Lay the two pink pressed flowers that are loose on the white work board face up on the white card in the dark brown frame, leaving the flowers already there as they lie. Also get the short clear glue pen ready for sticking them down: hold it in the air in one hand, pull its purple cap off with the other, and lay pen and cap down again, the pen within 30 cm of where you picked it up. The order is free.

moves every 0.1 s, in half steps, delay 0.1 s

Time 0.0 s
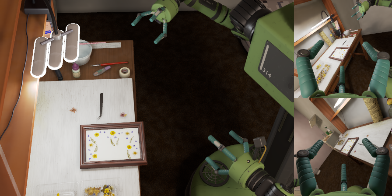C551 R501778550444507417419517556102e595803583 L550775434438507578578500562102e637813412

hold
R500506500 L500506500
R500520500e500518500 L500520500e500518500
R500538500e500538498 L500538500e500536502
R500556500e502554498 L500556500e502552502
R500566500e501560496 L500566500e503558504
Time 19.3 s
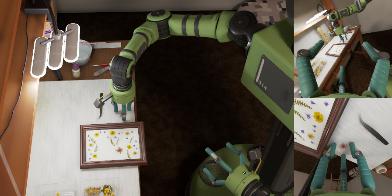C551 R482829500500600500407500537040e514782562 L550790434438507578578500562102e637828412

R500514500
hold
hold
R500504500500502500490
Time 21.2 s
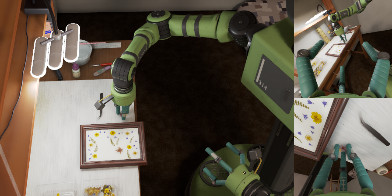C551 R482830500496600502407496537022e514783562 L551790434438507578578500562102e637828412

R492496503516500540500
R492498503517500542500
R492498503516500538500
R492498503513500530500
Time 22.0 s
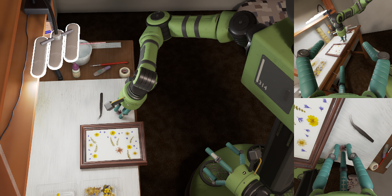C551 R481829501465592514414462534022e514784561 L550790434438507578578500562102e637828412

R481502507
hold
R492502503
hold
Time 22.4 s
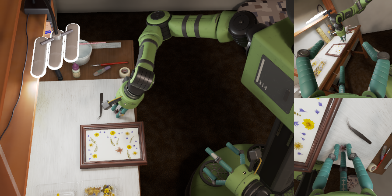C551 R478829502464592515414462534022e514783561 L550790434438507578578500562102e637828412

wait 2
R500496500498494500500
R500486498494486501500
R498474486488474502500
R495464470484464502500
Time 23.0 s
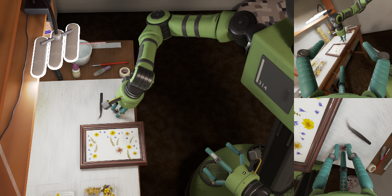C551 R478829502464592513414462533022e514783562 L550790434438507578578500562102e637828412

R493460444482458503500
R490460421482454503500
R489464403486452500500
R488470397489452496500
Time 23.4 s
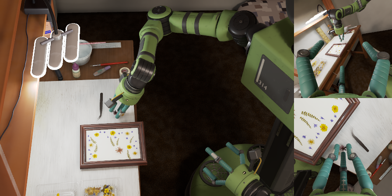C551 R477823495462592497409463518022e514781564 L550790434438507578578500562102e637828412

R486480399496452490500
R487488407503454483500
R487498415511456480500
R488504423517458477500
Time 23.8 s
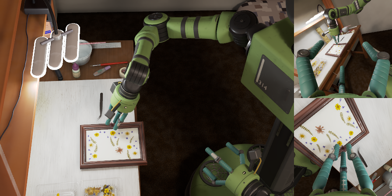C551 R475819479468594485406467495022e511781554 L550790434438507578578500562102e637828412

R489510427519460477500
R489510431521462477500
R490516437521466477500
R491520443520470475500
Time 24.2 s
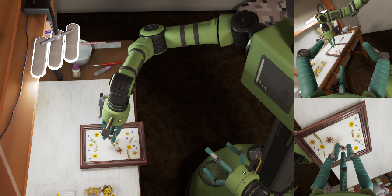C551 R473820468484598489406481471022e508779538 L550790434438507578578500562102e637828412

R493524457519480477500
R496524472515488481500
R498518486510496488500
hold
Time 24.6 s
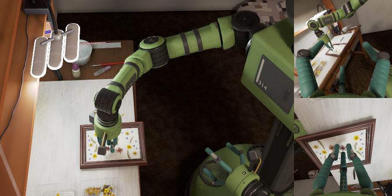C551 R472824460498600498410497457022e508776521 L550790434438507578578500562102e637828412

hold
hold
hold
R498508502
R498516502
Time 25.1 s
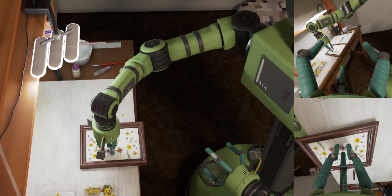C551 R472825459500600500410500457022e509776518 L550790434438507578578500562102e637828412

R498522502
R498522502500500500510
hold
hold
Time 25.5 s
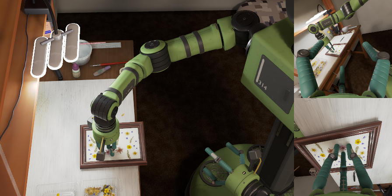C551 R471828459500600500410500457029e509777518 L550790434438507578578500562102e637828412

hold
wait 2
R500484500496500503500
R501466504495500507504
R498452527488498516500
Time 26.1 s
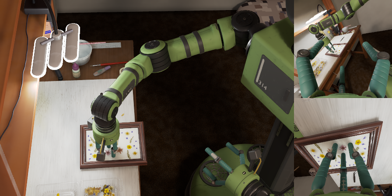C551 R472828459500600500410500457032e509777518 L550790434438507578578500562102e637828412

R497448557485496523500
R493456594482494525500
R492466619484492525500
R490474633484490525500
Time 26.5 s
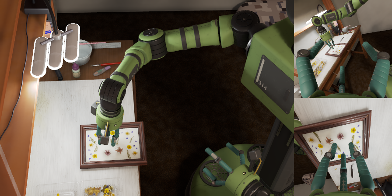C551 R471820468488599492412486456036e507777532 L550790434438507578578500562102e637828412

R491478637485490523500
R491480639485490523500
R491482639487490520500
R491486639489490518500
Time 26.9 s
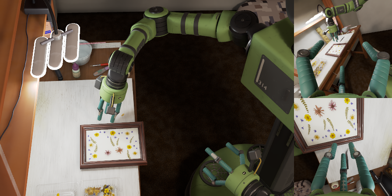C551 R469817490476595482417470453036e511776559 L550790434438507578578500562102e637828412

R491488639492490515500
R492490641494490513500
R494492641496490511500
R494494643497490509500
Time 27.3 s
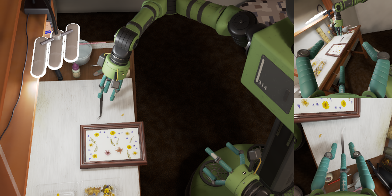C551 R468815512469592476422461450036e522770581 L550790434438507578578500562102e637828412

R494498643499490506500
R494500643501490504500
R492502641502492502500
R491502637502492502500
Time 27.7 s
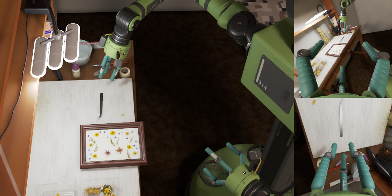C551 R467815534467591474427458446036e535759595 L550790434438507578578500562102e637828412

R494502629502492502500
R494502606
R497502582502494502500
R497502547
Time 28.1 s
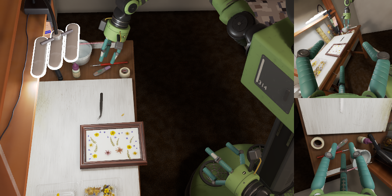C551 R466815553467591473429458443036e545751600 L550790434438507578578500562102e637828412

R500500524
R499500508500500500500
hold
R500500500
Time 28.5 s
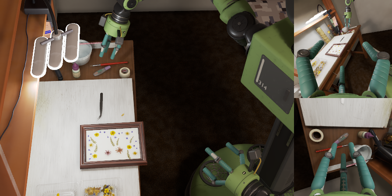C551 R466815558467591473430458442036e547749601 L550790434438507578578500562102e637828412

hold
R495508495500500500497
R488520490500502500500
R477538481
R466554475500506500500
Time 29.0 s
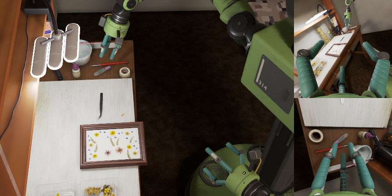C551 R465816557467591473430458442033e546750601 L550790434438507578578500562102e637828412

R463558471
R470554476
R479544483500502500500
R488536490
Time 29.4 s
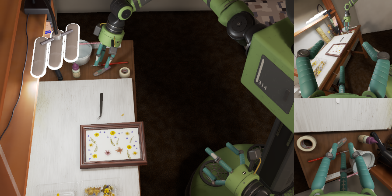C551 R460824553467591474429458444033e540755598 L550790434438507578578500562102e637828412

R491532493500502500500
R493530495
R495526497
hold
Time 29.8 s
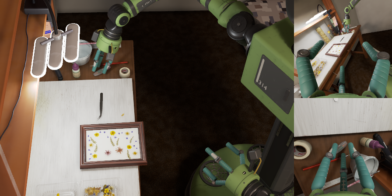C551 R458830552467591474428458445033e537758596 L550790434438507578578500562102e637828412

hold
hold
R500500500500500500467
hold
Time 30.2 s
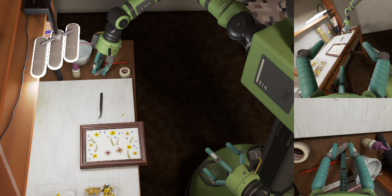C551 R458832551467591474428458445033e537759596 L550790434438507578578500562102e637828412

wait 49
R500502500
hold
hold
hold
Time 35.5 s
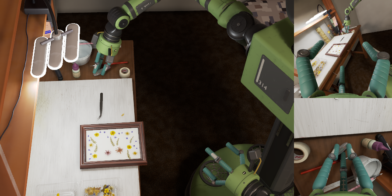C551 R458832551467591474428458445023e537759596 L550790434438507578578500562102e637828412

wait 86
R500498500
R502482500
R504460499
R508434499500502500500
R514420496498504498500
